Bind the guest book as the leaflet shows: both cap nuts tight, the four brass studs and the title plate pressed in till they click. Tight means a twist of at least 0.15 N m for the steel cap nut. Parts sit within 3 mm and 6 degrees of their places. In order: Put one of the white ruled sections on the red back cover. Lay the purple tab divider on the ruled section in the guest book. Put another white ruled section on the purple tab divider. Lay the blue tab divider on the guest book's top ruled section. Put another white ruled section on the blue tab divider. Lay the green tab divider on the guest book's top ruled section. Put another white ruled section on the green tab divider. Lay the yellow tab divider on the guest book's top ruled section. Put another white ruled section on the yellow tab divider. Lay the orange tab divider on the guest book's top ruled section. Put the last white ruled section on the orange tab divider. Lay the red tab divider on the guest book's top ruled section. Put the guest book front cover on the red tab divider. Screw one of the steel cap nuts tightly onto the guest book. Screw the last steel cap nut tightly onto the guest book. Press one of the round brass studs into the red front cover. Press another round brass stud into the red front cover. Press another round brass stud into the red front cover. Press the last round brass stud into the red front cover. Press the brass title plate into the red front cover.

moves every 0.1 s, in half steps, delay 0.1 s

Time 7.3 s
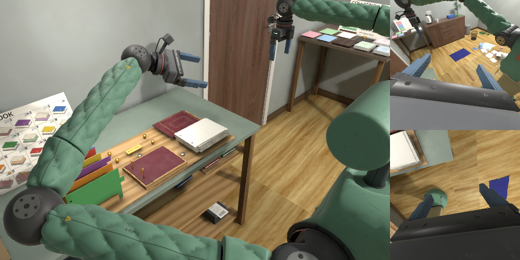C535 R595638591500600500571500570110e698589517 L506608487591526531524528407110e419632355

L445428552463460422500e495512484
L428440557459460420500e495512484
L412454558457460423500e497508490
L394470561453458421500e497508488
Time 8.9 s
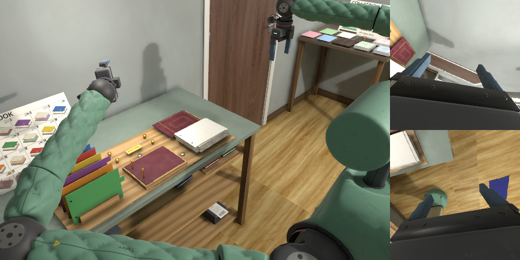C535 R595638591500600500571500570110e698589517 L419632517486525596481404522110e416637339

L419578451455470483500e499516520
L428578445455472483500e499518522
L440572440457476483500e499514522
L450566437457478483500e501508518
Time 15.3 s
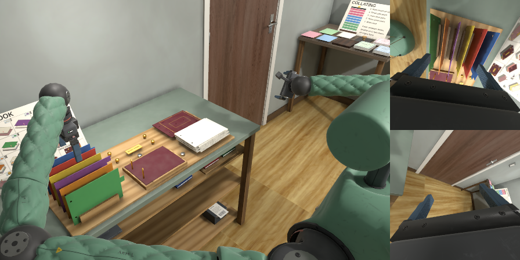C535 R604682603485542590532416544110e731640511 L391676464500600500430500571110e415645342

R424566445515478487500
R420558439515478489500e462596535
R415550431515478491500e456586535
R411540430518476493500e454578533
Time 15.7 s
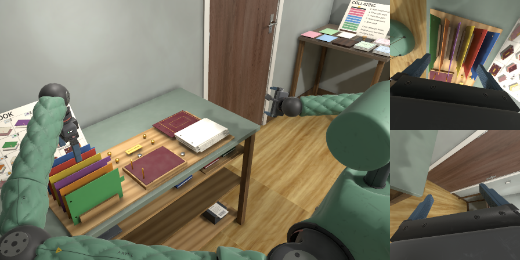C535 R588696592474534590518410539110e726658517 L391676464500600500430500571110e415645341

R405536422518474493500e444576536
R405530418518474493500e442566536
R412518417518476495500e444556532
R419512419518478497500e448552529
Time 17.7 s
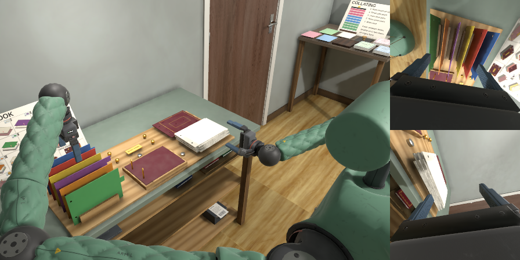C535 R535704534430500571500400500110e691685536 L391676464500600500430500571110e415645342

hold
R500498498
hold
R500496496
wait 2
R502496498
hold
R500498498
R494508504 L502512496
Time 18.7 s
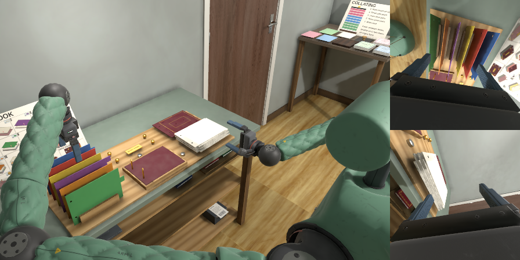C535 R535703534430500571500400500110e691685536 L391676464500600500430500571110e415645342

R487524513500500500460 L502530496500500500460
R473548524500500500460 L502556496500500500460
R462570535500500500460e454538507 L502574496500500500460
R458578539500502500460e450540509 L502564494500500500460
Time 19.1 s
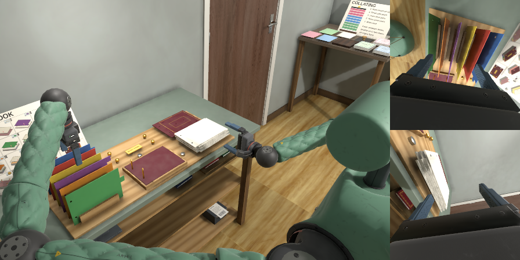C535 R532709537430500571500400500100e689688536 L391682464500600500430500571089e415648341

R460572539502502500460e452538507 L502542494500500500460
R472554526502500500477 L502516496500500500475
R485532515
R496510504
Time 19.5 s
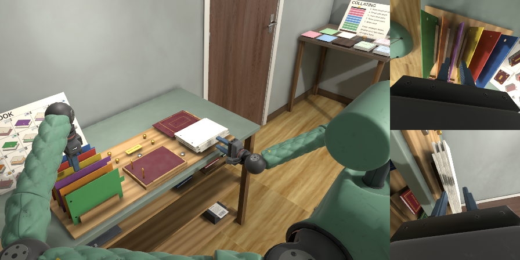C535 R524724545430499572500400499037e681694537 L391693463500600500430500571025e415653339

hold
R500496498
hold
hold
hold
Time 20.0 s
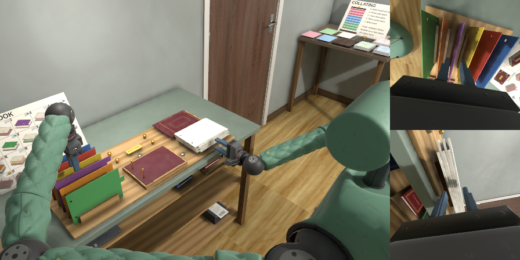C535 R523725545430499572500400499037e680695537 L391692463500600500430500571025e415653339

hold
R502496500 L504496498
hold
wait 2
R487496511
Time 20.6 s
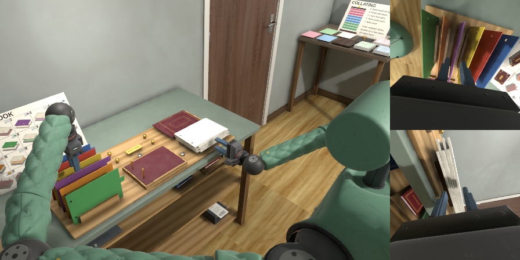C535 R523725546430499572500400499037e681695537 L392692463500600500430500571025e415653339

R473496524498500500500
R466498532
R470500530500500498496
R479500519
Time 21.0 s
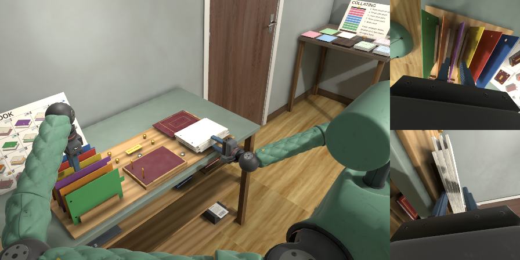C535 R518725551430500572500400500037e677696538 L392692463500600500430500571025e415653339

R489498509500500500500
R498500502
R504502498
R513502487e498498502
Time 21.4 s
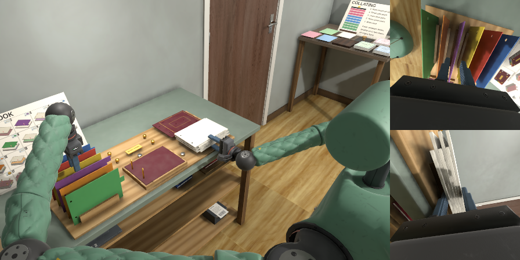C535 R516726553430500572500400500033e675697538 L392692463500600500430500571025e415653339

R523500476
R528498470
R528498470
R523500476
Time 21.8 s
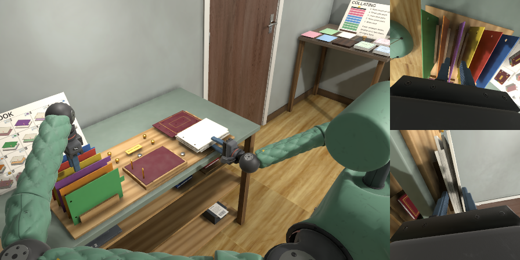C535 R520726549430500572500400500033e677696538 L392692463500600500430500571025e415653339

R511496487
R502484496
R498470500
R498474502
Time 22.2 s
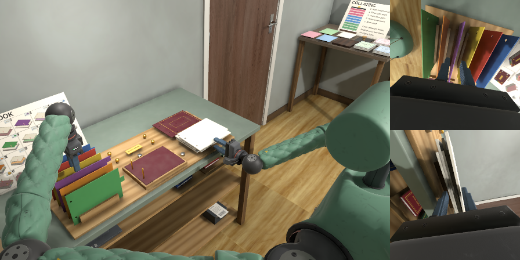C535 R522725547430500572500400500033e679696537 L392692463500600500430500571025e415653339

hold
R502496498
R502496498500500500467
hold
hold
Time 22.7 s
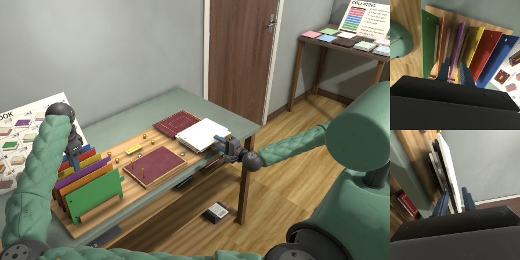C535 R522722547430500572500400500033e680694538 L392692463500600500430500571025e415653339

hold
hold
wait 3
R494490496
R486480493500498500500
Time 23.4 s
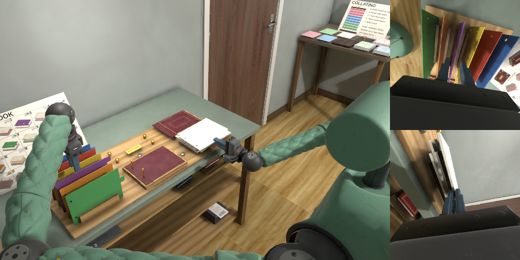C535 R522722547430500572500400500004e680695538 L392692463500600500430500571025e415653339

R465462486500496500500
R444450478502496502500e441502518
R425452463502496502500e415512520
R414464445e397524517 L500498498
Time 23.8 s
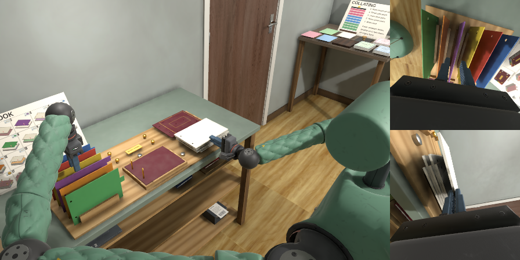C535 R515717545429501570500400500004e674694540 L392692463500600500430500571025e415653339

R413480429e386540509
R413488419e380546504
R416496415e378546498
R416496415e377542492
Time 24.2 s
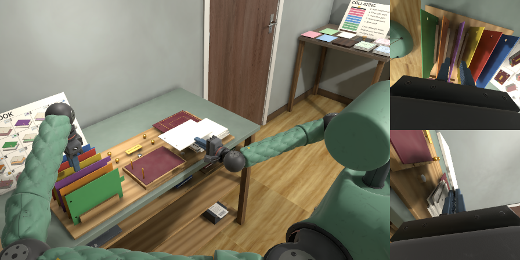C535 R497712532428500570500400500004e653701542 L392693463500600500430500571025e415653339

R418496415e379540486
R416498413e376540480
R423500421e386538475
R429500424e396532475
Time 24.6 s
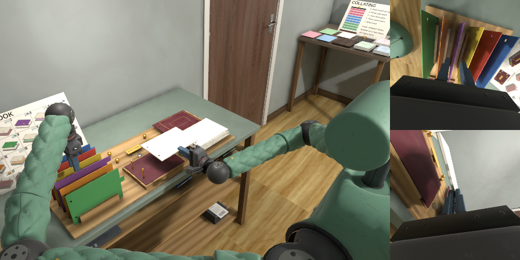C535 R480712515428500570500400500004e629708540 L392692463500600500430500571025e415652339

R446500443
R465498462
R483498481
R495498490
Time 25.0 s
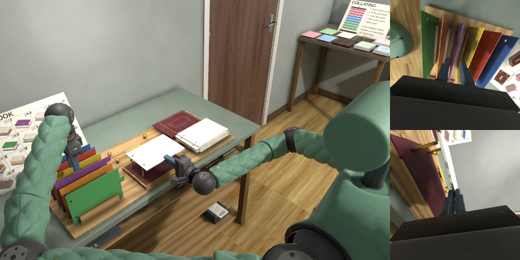C535 R468713503428500570500400500004e612714535 L391693463500600500430500571025e415653339

hold
hold
R502496500
hold
hold
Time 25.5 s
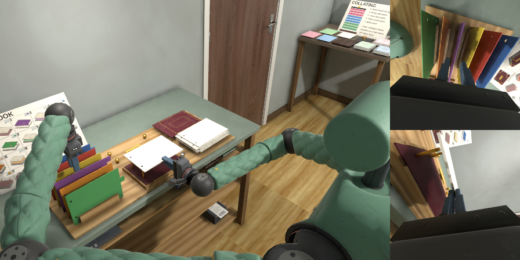C535 R467713501428500569500400500004e610714534 L391693463500600500430500571025e415653339

hold
hold
R504496502
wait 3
R504498500 L502526500
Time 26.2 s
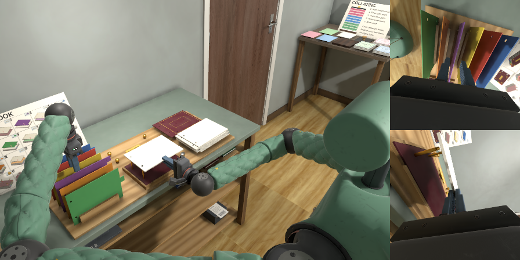C535 R467713502428500569500400500004e610714534 L392692463500600500430500571025e415653339

R504500500 L502554500
R502506500 L504550500
R502508500 L504522500
R504510498 L504506500
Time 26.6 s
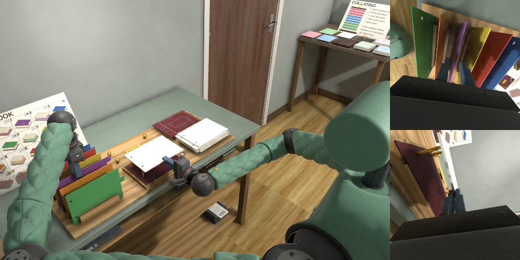C535 R467714502428500569500400500004e611715534 L391701463500600500430500571025e415656339

R504510500
R502506500
hold
hold
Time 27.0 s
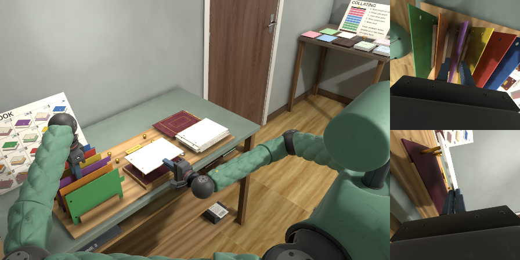C535 R467716502428500569500400500004e611716534 L392702463500600500430500571025e415657339

L502496500500500500476
hold
hold
hold
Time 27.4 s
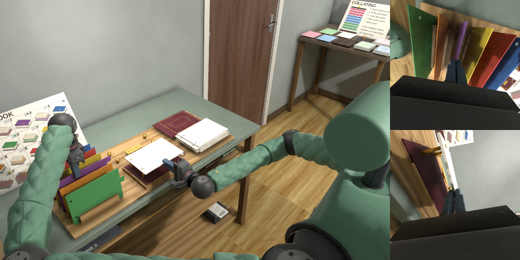C535 R467717502428500569500400500004e611716534 L391702463500600500430500571001e415657339

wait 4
L506494502
hold
hold
hold
R504506500500500500500 L502480500
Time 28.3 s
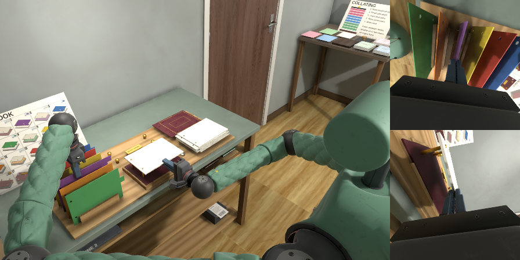C535 R467716502428500569500400500004e611716534 L392702463500600500430500571001e415657339

R504518500498500498500e498502498 L502458500
R502530500494500494500e494500498 L504426500e501470520
R502534500491500493500e498508496 L504402500e501460522
R504528500494500494500 L504384500e504456524
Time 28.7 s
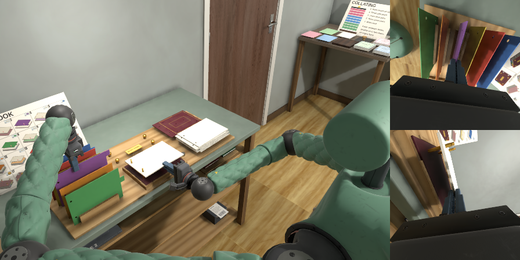C535 R467721502428504569497400503004e611716534 L392692463500600500430500571001e415654339

R504518500496500496500 L504380500e504458532
R502506500 L508386501502500502500e504460530
R502502498500500498515 L514402505504502506500e505466520
R502498498500500500505 L529436512513502513500
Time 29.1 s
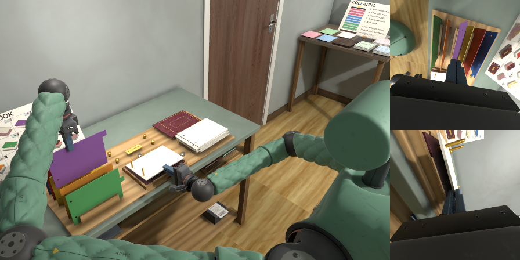C535 R467725502428508569494400506004e612717533 L392669463499600501430499571001e416644341

L541470519519500519500
L552498525526500524500
R504500500 L560514528528500526500
R514496501 L564520528528500528500
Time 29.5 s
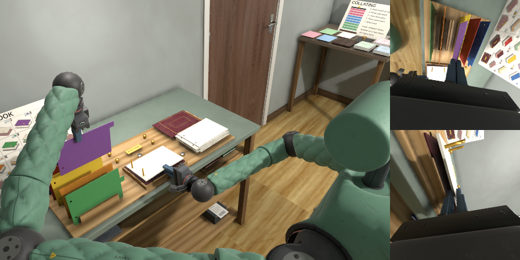C535 R467725502428508569494400506009e612718533 L400665468485598515432479570001e416642338

R526494500 L566518530530500528500e497522486
R540494501 L564516528530500528500e499518490
R552492503 L564514528530500528500
R565494510e555496514 L564518528530500528500
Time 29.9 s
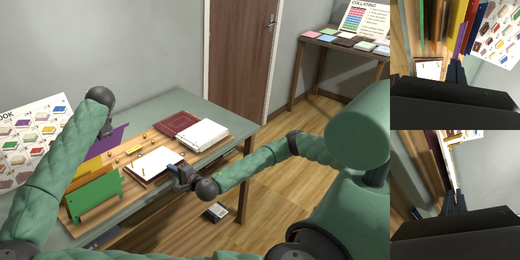C535 R473725502428508569494400506009e615717534 L413669473466588534439452563001e415645333

R570486524502500502524e569478516 L564512530530500528500
R577494547e589474516 L564516526528500528500
R583500569502502502500e605472519 L564518526528502528500
R586500585502502504500e611464517 L564512528530502528500
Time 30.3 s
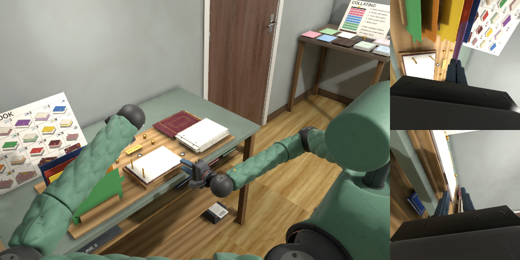C535 R487724509428507569495400505033e630714537 L426673479449570551451428550001e415649332

R584504585504502504500e611466511 L564516526530500528500
R586504587504502504500e613462507 L566518526530500528500
R586504585e608458501 L564524526528500528500
R586502585504502504500e606458497 L562540526528500526500
